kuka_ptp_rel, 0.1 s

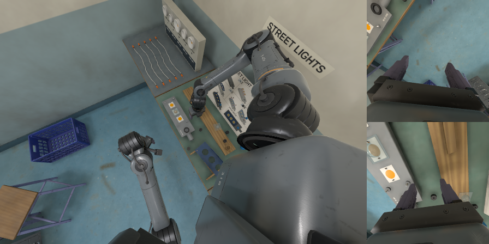R joints 30 74 -81 106 -44 -26 -27, 258 -413 883, 0 -1 -100, -69 -73 1, 60. L joints 14 -7 -44 99 12 -115 34, 388 -53 1056, 0 0 -100, 0 100 0, 94. Torso joints 619. Base. Camera 183 -50 1725, 15 -31 -94, -91 -42 0

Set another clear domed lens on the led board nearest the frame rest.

R: PTP_REL {A1 -2.62, A2 2.12, A3 -1.23, A4 2.26, A5 4.04, A6 -1.11, A7 -0.42}
